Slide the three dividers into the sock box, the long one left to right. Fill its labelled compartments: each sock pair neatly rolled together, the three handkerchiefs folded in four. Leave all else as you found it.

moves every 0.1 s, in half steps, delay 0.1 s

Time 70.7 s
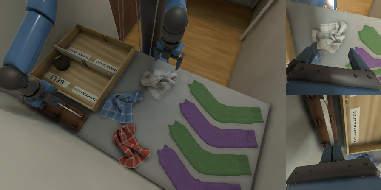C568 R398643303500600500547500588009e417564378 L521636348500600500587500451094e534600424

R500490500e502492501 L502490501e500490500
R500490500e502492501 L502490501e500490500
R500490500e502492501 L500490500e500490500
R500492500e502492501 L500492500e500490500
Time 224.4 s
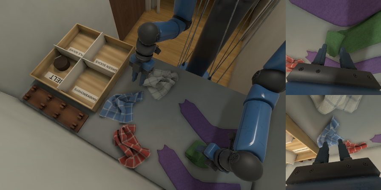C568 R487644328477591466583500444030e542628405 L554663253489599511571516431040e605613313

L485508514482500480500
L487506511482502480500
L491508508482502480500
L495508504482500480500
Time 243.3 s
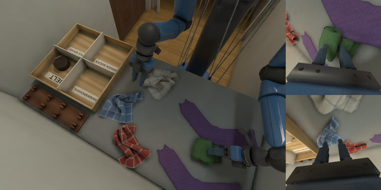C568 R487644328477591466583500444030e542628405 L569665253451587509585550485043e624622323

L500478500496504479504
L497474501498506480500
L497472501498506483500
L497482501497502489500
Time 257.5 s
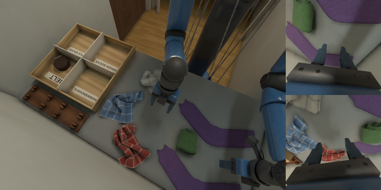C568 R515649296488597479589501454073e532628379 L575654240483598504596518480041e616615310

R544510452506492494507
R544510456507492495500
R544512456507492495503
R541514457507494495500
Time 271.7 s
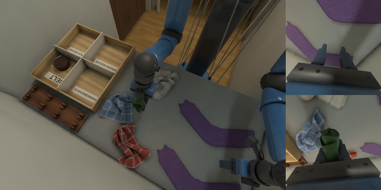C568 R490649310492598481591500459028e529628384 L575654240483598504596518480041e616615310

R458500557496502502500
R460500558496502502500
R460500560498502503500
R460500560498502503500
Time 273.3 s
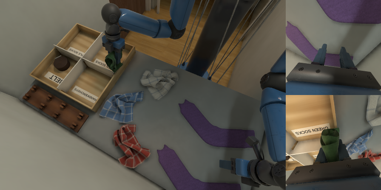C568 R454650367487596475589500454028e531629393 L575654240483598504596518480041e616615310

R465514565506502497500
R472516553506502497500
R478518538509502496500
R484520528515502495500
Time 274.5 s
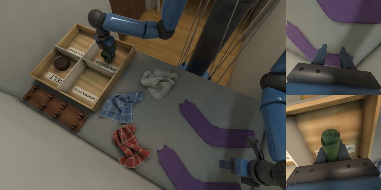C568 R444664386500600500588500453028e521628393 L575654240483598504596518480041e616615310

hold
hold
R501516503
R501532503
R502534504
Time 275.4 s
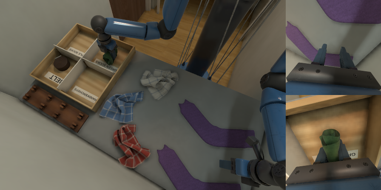C568 R445673387500600500588500453028e523628393 L575654240483598504596518480041e616615310

R500508500
R499504502
hold
hold
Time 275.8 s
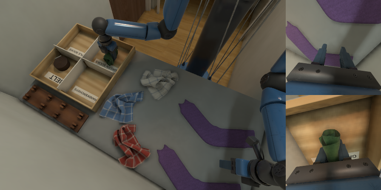C568 R445674387500600500588500453028e524628393 L575654240483598504596518480041e616615310

hold
R500502500500500500509
hold
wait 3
R500500500500500500497
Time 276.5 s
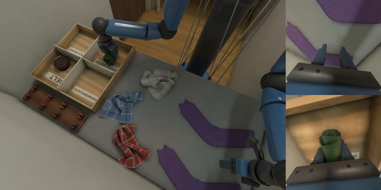C568 R445674387500600500588500453037e524628393 L575654240483598504596518480041e616615310

hold
hold
R500500500500500500509
hold
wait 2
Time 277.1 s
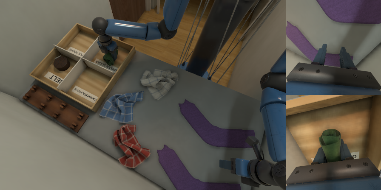C568 R445674387500600500588500453036e524628393 L575654240483598504596518480041e616615310

R500500500500500500510
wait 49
R500500500500500500509
hold
hold
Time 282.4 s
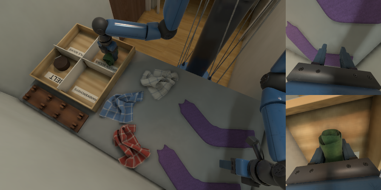C568 R445674387500600500588500453046e524628393 L575654240483598504596518480041e616615310

hold
hold
hold
R500500500500500500510
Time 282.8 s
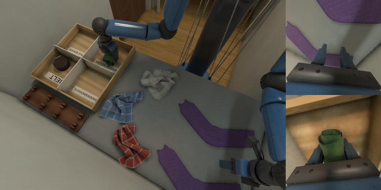C568 R445674387500600500588500453055e524628393 L575654240483598504596518480041e616615310

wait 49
R500500500500500500509
hold
hold
hold
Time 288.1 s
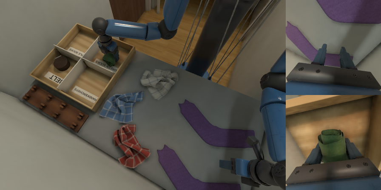C568 R445675387500600500588500453067e524628393 L575654240483598504596518480041e616615310

hold
hold
R502498501500500500510
hold
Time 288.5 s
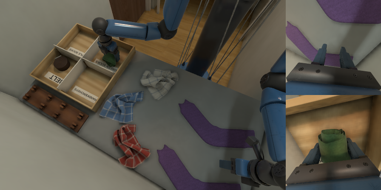C568 R445674387500600500588500453084e524628393 L575654240483598504596518480041e616615310

R499500502
hold
R500500500
hold
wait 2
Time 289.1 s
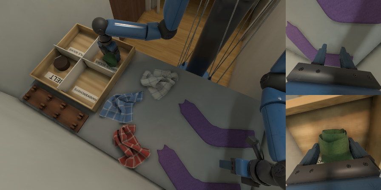C568 R445674387500600500588500453084e524628393 L575654240483598504596518480041e616615310

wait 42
R500496500
R500490500
R500480500
R500468500
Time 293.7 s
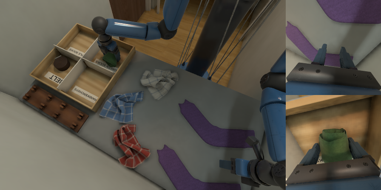C568 R445672387500600500588500453084e523628393 L575654240483598504596518480041e616615310

R500462500
R500460500
R501462498497500501500
R501466494491500504500
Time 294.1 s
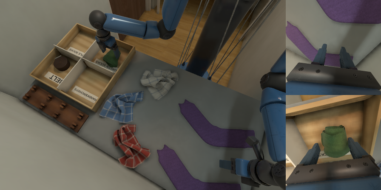C568 R445664387499600499588500453084e522628393 L575654240483598504596518480041e616615310

R503468488484500507497
R502468480483500509500
R504470477483500509496
R504470472483500509500
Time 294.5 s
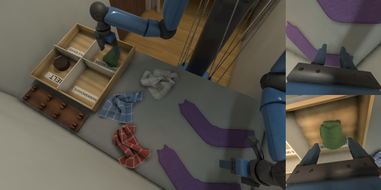C568 R446657383493599487588500453080e524628393 L575654241483598504596518480041e616615310

R503474474484500507500
R503486488491500504500
hold
R500500500
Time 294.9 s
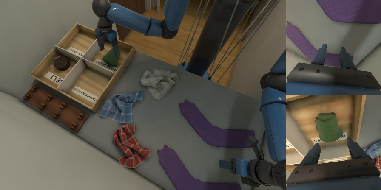C568 R446653379489597480588500453080e525629393 L575654241483598504596518480041e616615310

hold
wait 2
R515496470500504500495
R529492438500506500490
R535492428499508502500
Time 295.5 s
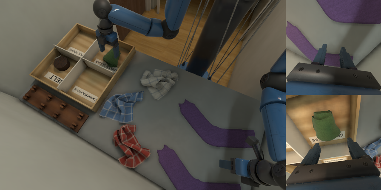C568 R449653373489598481587500451080e528629393 L575654241483598504596518480041e616615310

R535492428499508502485 L501500498500500500497
R537494429498506499500 L500500500
R534494429498506499494
R534496429497508501500
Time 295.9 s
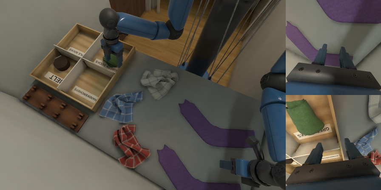C568 R457651357487597481584501446059e532629393 L575654240483598504596518480038e616615310

R536496430497508501495
R537496431498508499500
R536496430498508499495
R536496430498506499500
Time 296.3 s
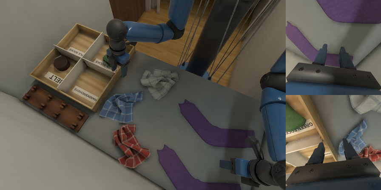C568 R465651342486597481581500441049e532629393 L575654240483598504596518480038e616615310

R536498430497506501495
R537500431497508501500
R537500431500508500500
R540498431501506498500 L502500497497498498500
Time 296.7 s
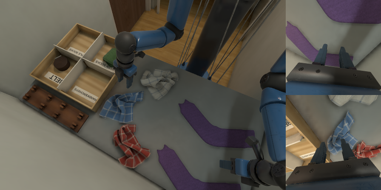C568 R473650326484597482577501436044e531629390 L575654241483598504596518480038e616615310

R541500429502506497500 L503500495495496497500
R543502430502506497500 L505500491496496495500
R544502428502508497497 L506500490496496495500
R545502427502508497500 L508502486496496495500
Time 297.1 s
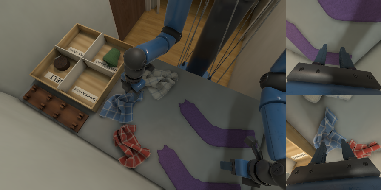C568 R482651310485598485573501432044e527628382 L576655239486599500597514482038e615615310

R548504426501506494500 L510502483496496495500
R549506424501506494500 L510502478495496497500
R548506426502508497500 L511504476494496494500
R547506428502508497500 L511504476494496494500
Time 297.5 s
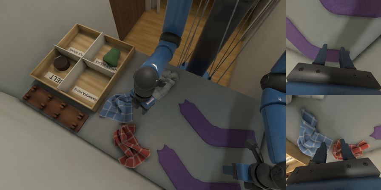C568 R493652294487598488569500428041e526625370 L579655234489599496598510485038e615614308

R547506428502506497497 L511504476495496497500
R546506429502506497500 L512504475495496497500
R545508434502508497500 L511504474494496494500
R542508436502508497500 L512506475494496494500
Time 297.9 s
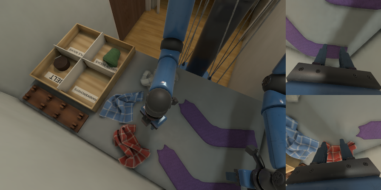C568 R503654278489599491565500424038e526621358 L581657228493599492599506488038e615612306

R540510440502506497500 L512506475496496495500
R537510445503506495500 L511506474496496495500
R533510447503508495497 L510506475493496496500
R527510453500508496500 L510506478493496496500
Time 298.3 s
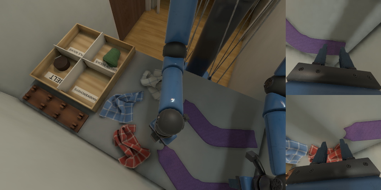C568 R511656265491599494561501420038e527615346 L583658223497599488600502490038e614610304

R526510459502506497500 L509506477496496495500
R523514465502506497500 L505508480499496497500
R519516467 L506514482503496499500
R517522471501502498500 L505520484504498500500
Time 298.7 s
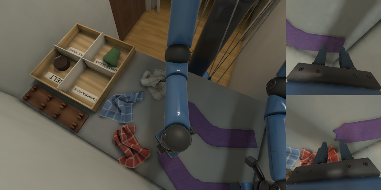C568 R516660257493600496557501418035e528610338 L585661218499599487600500494038e614608300

R517524471502502497500 L503522483504498500500
R515528474500502496500 L503524483504498500500
R511530476499502497500 L503526483503498499500
R509532480501502498500 L502530485503498499500
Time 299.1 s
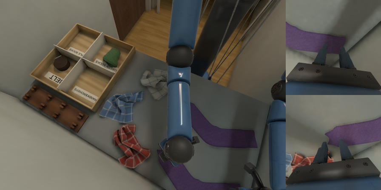C568 R519666251496600498556500417035e529605332 L586666214500600491600500495038e613603295

R509530484501502498500 L504530486504498500500
R505518491 L502516489
hold
L499498502
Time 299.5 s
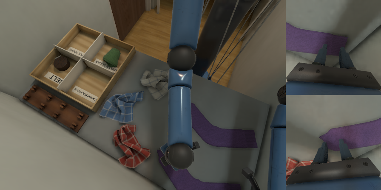C568 R520671249496600498555501416035e529602329 L586671212500600493600500496038e612599291

hold
hold
R500500500501500498500
R500504500 L500504500
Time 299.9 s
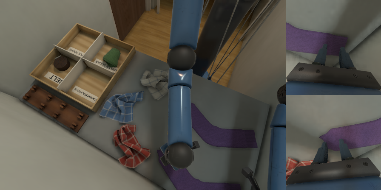C568 R520670249497600498555500417035e529602329 L586670212500600493600500496038e612599291

R500512500 L502512501
R502516501 L502516501
R502518501 L500518500
R500518500 L500518500
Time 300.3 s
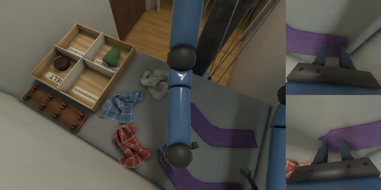C568 R521674249497600499555500417035e529601328 L586674212500600493600500496038e612598290

R500518500 L500518500
R500512500498500499500 L500514500
R500506500
L499500502500500500497
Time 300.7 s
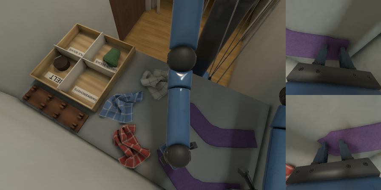C568 R520677249498600498555500417036e529600328 L586677212500600493600500496038e612597289

L501500503500500500508
hold
hold
hold
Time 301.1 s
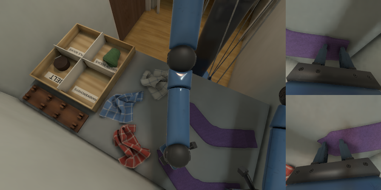C568 R520677249498600498555500417035e529600328 L586677213500600493600500496036e612597290

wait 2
L500500500
R500502500 L500502500
L500504500
L500506500
R503502499500500500492 L498506499500500500492
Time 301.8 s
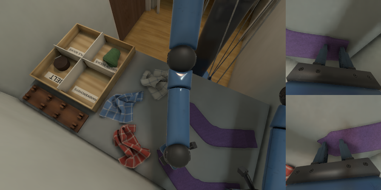C568 R520677249498600498555500417035e529600328 L586677212500600493600500496036e612597289

R502504497 L496506500
R504504493500500500490 L493506500500500500490
R505504491500500500490 L490504501
R504502493500500500490 L490506501
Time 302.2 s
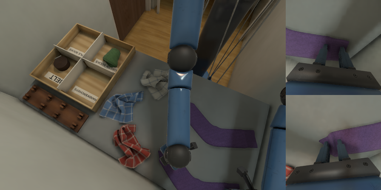C568 R521677248498600498555499417020e529599326 L585677212500600493600500496031e611596289

R504504493 L492506502500500500490
R504504493500500500492 L492506502500500500490
R505504491502500501492 L490506501500500500492
R504504493502500501495 L490508501502500501492
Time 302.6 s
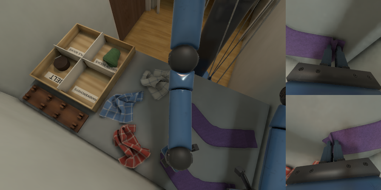C568 R522677247497600498555500416006e529596323 L583677212500600492600500496010e610594288

R503504495
hold
hold
hold
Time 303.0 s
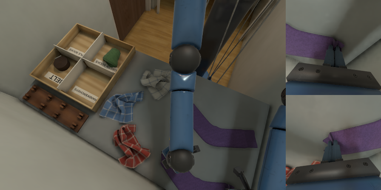C568 R523677246497600498555500416003e529594322 L582677212500600493600500496007e609593287

hold
R500490500498500499500 L499494502
R500476500 L499480502497500501500
R500470500497500501500 L500470500496500502495
R500466500496500502500 L501468503497500501500
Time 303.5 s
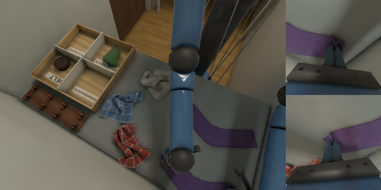C568 R523673245497600497555499416003e530598326 L582674212499600492600501496006e611598291

R501468503 L499468502497500501500
R500470500499500502500 L500470500
R500482500 L500482500499500502500
hold
